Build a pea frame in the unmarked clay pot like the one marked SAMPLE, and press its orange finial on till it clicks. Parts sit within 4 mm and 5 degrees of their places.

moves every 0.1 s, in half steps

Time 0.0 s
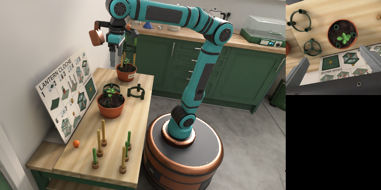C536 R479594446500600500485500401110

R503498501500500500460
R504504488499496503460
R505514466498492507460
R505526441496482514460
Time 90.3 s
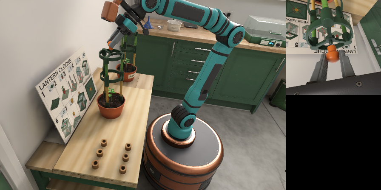C536 R472571435440576475539500408025

R502512499
R503514501
R502514499
R502514499
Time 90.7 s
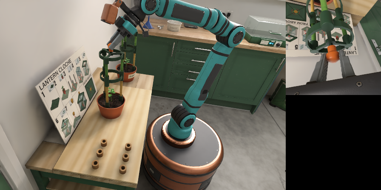C536 R472574435440576474538498407025

R502512499
hold
hold
hold
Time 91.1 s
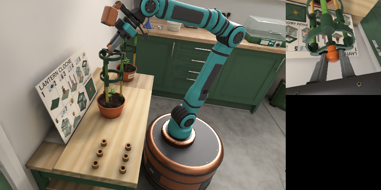C536 R472575435440576474538498407025

hold
R502502499
R500506500
R500510500
R497514499
R497518499
R497520497
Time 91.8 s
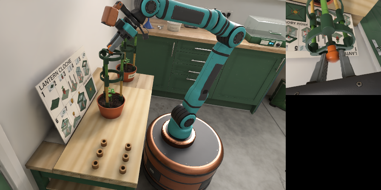C536 R472575435440575474538499407025

R495524498
R494528496
hold
hold
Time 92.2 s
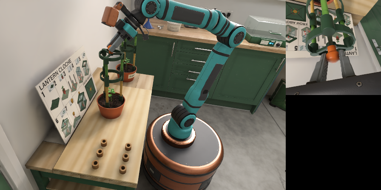C536 R472576435439575474538499407025

hold
R497518497
R497510499
R499502498
R502496499501500497535
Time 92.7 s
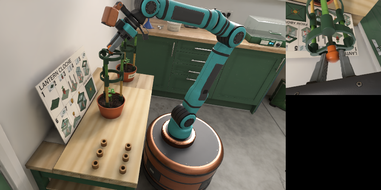C536 R472576435440575474538499407025

R502494499501500497500
hold
hold
R507492502
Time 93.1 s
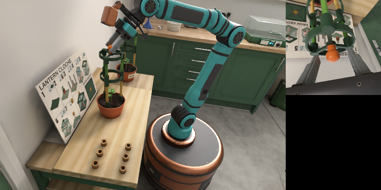C536 R472575435440576475538499407060

R515482506
R527466510
R541442515
R554422522
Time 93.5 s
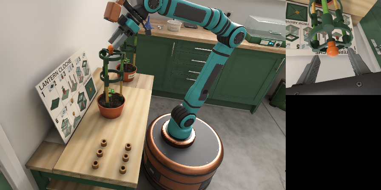C536 R475570437440576475538499407060

R562412525
R562410527
R555422523
R544436518
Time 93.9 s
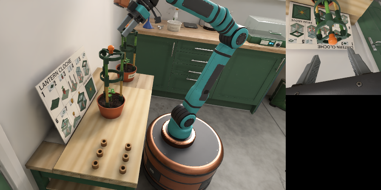C536 R484557441440576474538499407060

R529460511
R516478505
hold
hold
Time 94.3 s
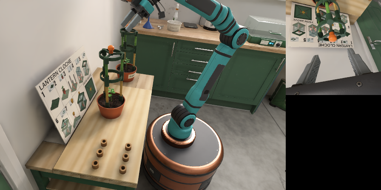C536 R487554442440576474538499407060

hold
hold
hold
hold
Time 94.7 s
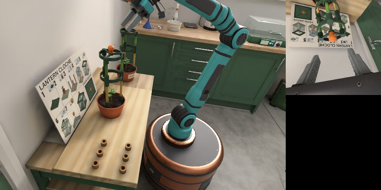C536 R487554442440576474538499407060

hold
hold
hold
hold
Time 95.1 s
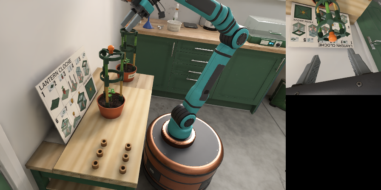C536 R487554442440576474538499407060

done
